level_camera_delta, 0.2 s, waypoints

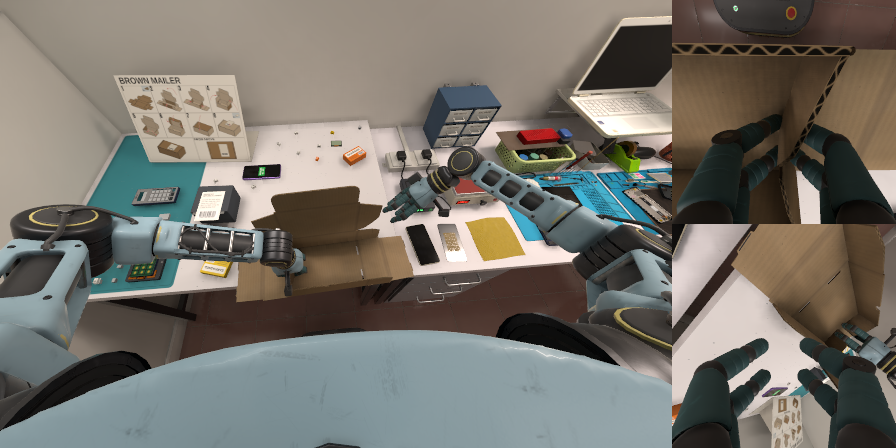R 169 557 363, -62 78 -8, -46 -44 -77, 30, tips 19 -23 131, 19 23 131, -19 22 131, -19 -22 131. L -132 664 225, -2 99 14, -99 0 -15, 0, tips 18 5 131, 19 -8 131, -19 -5 130, -19 9 131. Base. Camera 1485, 0 87 50, 100 0 0

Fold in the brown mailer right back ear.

R511536492481535489499t500500500i500501500m500500500r500500500 L500508499501500500500t501489495i500517492m500514493r500483492
